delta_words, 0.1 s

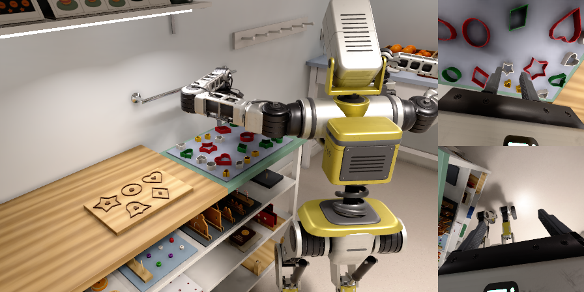R 594 521 1258, 0 100 0, 100 0 3, 110. L 2 606 1379, 0 100 0, -69 0 -72, 38. Base. Camera 722, -1 47 88, 100 3 0

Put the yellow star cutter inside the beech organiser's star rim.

R right 0 L left 49 down 19 away 12 ccw 7 B500500500
